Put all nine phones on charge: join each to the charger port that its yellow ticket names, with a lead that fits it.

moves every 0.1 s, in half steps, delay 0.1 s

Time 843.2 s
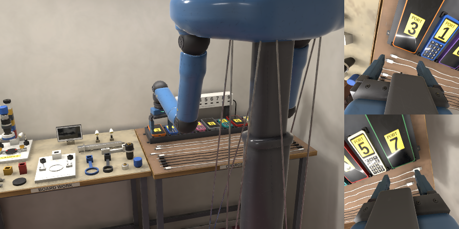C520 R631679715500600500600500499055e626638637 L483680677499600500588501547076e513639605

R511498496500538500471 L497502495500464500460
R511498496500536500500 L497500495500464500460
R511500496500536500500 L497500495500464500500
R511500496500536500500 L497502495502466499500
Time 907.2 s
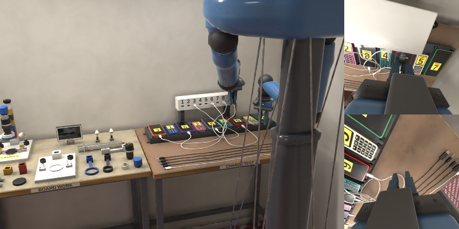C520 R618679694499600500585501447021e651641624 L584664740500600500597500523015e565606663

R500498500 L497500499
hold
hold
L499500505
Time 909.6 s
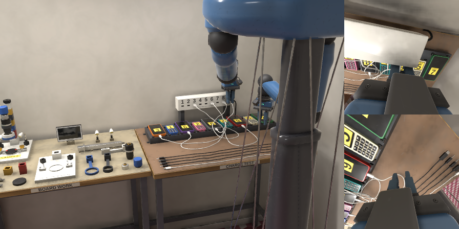C520 R618679694499600500585500448021e651641624 L582665745500600501597500523015e565602666

hold
L501498495500500500500
hold
hold
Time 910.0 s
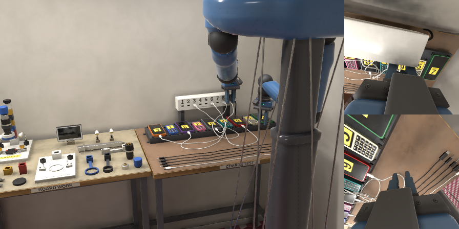C520 R618679694499600500585501448021e651641624 L582664744500600500597500523026e565602666

hold
hold
R500500500
hold
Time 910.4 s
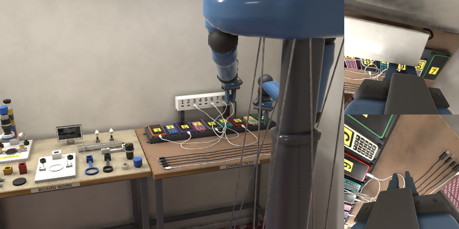C520 R618679694499600500585500448021e651641624 L583665744500600500597500523026e565602666

R503498501 L502486492
R508498502 L506462478500496500500
R512500505 L511460452500490500500
R512500505 L518482420500482500500
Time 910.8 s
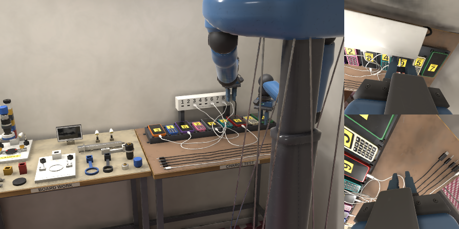C520 R619679695499600500585501448021e651641624 L584659739500600501596500526026e565608662

R515498505 L505506402500478500500
R517498506 L480518400498476501500
R518500508 L452524410497476499500
R518500510499500498500 L429526423499476498500
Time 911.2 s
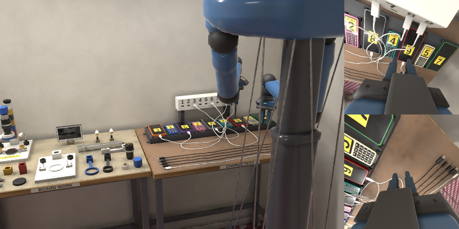C520 R623679696499600500585501448021e651641624 L580661719500600501590500543026e561625644

R519500512 L417528435500476500500
R519500509 L411528443498476501500
R521498508 L408528447497476499500
R518498508 L411526448498476501500
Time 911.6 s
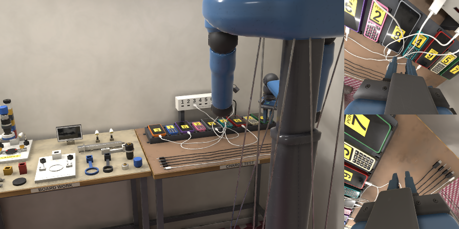C520 R627679698500600499585500448021e651641625 L561667706501600501581499558026e552633630

R518498508 L414526444498476501500
R516500507 L414524441498476501500
R514500508 L417524438500476500500
R513498506 L419524434500476500500
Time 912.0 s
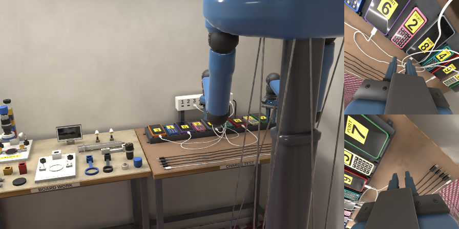C520 R631679700500600499585500448021e651641626 L542673693501600500569499572026e547638617

R512498505 L423524432498478501500
R512500505 L427522432499478503500
R510500506 L438518439501480502500
R509498504 L453514449500484500500
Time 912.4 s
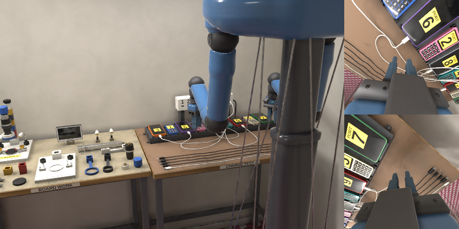C520 R633679701500600500585500448021e651641626 L526677679500600501556499583026e545641604

R506500503 L471510466498490501500
L487504487
R501500502
hold
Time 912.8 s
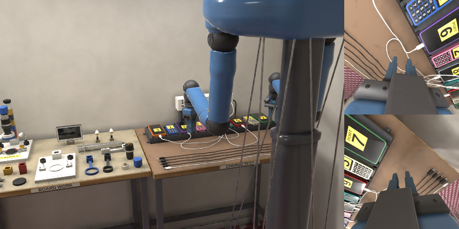C520 R634679702500600500585500448021e651641627 L522679675500600500552500585026e546641601

hold
hold
hold
B500507500
B500519500
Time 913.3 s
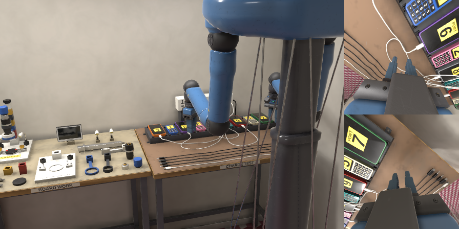C520 R634679702500600500585500448021e650641627 L522679675500600500552500585026e545641601

B500532499
B500542499
B500548500
B500549500
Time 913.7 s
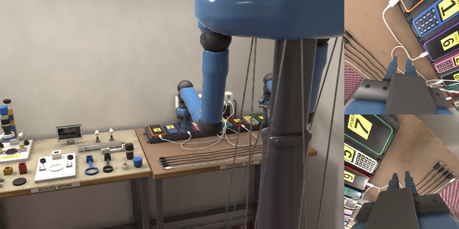C520 R621679698500600499585500448021e634641622 L509679671500600500553500585026e529641597

B500544500
B499536500
R508502502500500500500 B499524500
B500511500
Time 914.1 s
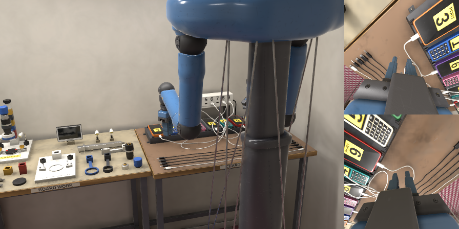C520 R601678693501600500585499448021e618641618 L489679667501600500553500585026e512641593

hold
hold
hold
hold
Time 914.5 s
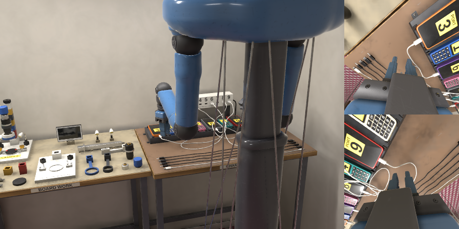C520 R601679693500600500585499448021e618641618 L489679667500600500553500585026e512641593

hold
R522498490500512500505 L493500481500486500495 B500500500
R553498480500526500500 L493498465500470500500
R570498477500532500500 L496498458500466500500
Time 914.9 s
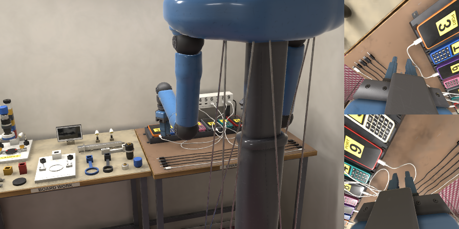C520 R604679692500600500582499442021e619641616 L488679664500600500546500589026e513641590

R574498475500534500500 L496498458500466500500
R572498476500536500500 L492498458500466500500
R567500476502534499500 L490500459500466500500
R569502475501534497500 L490502459500466500500
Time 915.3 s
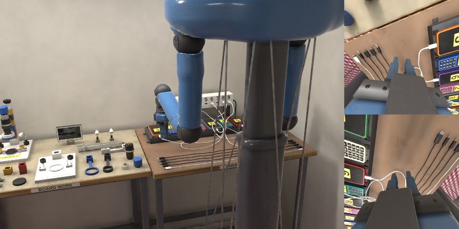C520 R621678687500600500564500423026e620641609 L487678655500600500522500598021e516641583

R570500477499534498500 L492502458500466500500
R572502476499534498500 L493502460500466500500
R572504476500536500500 L493504460500466500500
R570506477500534500500 L493506460500466500500
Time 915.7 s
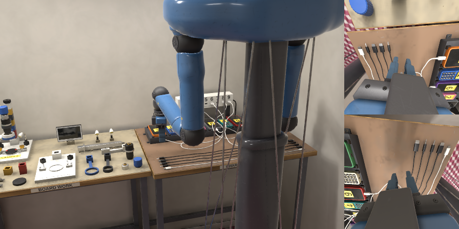C520 R636679681500600500542500409026e619641606 L485679646500600501495499600021e520641576

R567508476499532498500 L493508460500468500500
R556516481499522498500 L492516463498478501500
R543520486501510497500 L493522469498490501500
R523514491 L496516481
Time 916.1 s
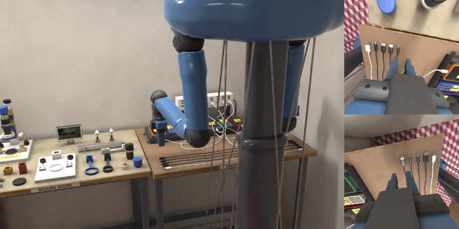C520 R649682677500600500523500403026e618641606 L483682638500600500476500597021e524640570

R506504499500500500500
R500500500
hold
hold
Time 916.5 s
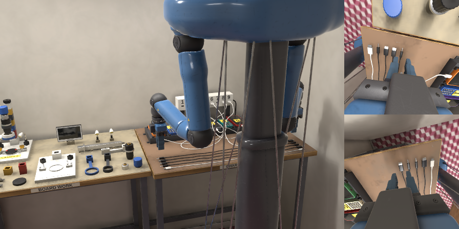C520 R651683676500600500522500402026e617641606 L483683636500600500475500597021e525640570

hold
hold
R498500501
hold
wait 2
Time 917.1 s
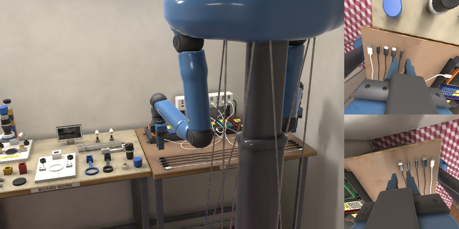C520 R651683676500600500522500402026e617641606 L483683636500600500475500597021e525640570

R494522501 L511522503500502500500
R489544504 L520542507
R490548503 L515546505
R497540502 L504542502
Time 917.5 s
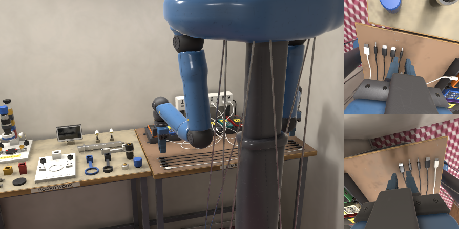C520 R649690677500600500522500402026e617641605 L486690637500600500476500597021e525639568

R500534500 L500534500
R500526500 L500526500
R500518500 L500518500
R500514500 L500512500
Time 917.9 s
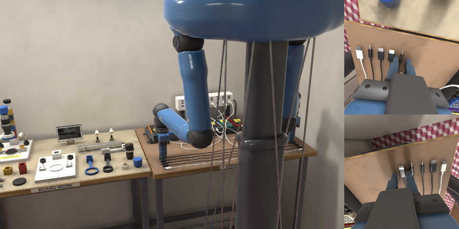C520 R649696677500600500522500402026e617641604 L486696637500600500476500597021e525639568

L500506500
L500502500
hold
hold
R500500500500500500474 L500498500500500500479
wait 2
